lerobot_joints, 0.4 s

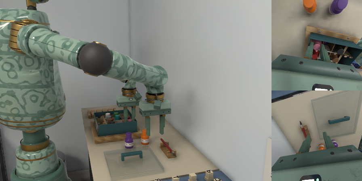R joints 81 54 -98 92 -124 85 -74, 477 -321 909, 0 0 -100, -100 0 0, 43. L joints 64 -7 -83 65 92 -105 14, 433 -85 877, 0 1 -100, -100 0 0, 23. Torso joints 389. Base. Camera 181 -1192 1299, 24 94 -24, 97 -25 -2
{"right_j1.pos": 80.5, "right_j2.pos": 53.5, "right_j3.pos": -97.6, "right_j4.pos": 91.9, "right_j5.pos": -123.9, "right_j6.pos": 84.8, "right_j7.pos": -74.4, "right_grip.pos": 39, "left_j1.pos": 64.4, "left_j2.pos": -6.8, "left_j3.pos": -82.7, "left_j4.pos": 65.1, "left_j5.pos": 91.7, "left_j6.pos": -105.5, "left_j7.pos": 13.9, "left_grip.pos": 20, "t1.pos": 388.9, "forward.pos": 0.0, "left.pos": 0.0, "turn_left.pos": 0.0}

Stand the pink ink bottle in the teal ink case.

{"right_j1.pos": 80.5, "right_j2.pos": 53.5, "right_j3.pos": -97.6, "right_j4.pos": 91.8, "right_j5.pos": -123.9, "right_j6.pos": 84.8, "right_j7.pos": -74.4, "right_grip.pos": 39, "left_j1.pos": 64.1, "left_j2.pos": -6.7, "left_j3.pos": -82.8, "left_j4.pos": 65.2, "left_j5.pos": 91.2, "left_j6.pos": -105.1, "left_j7.pos": 13.8, "left_grip.pos": 16, "t1.pos": 388.9, "forward.pos": -0.1, "left.pos": 0.0, "turn_left.pos": 0.0}
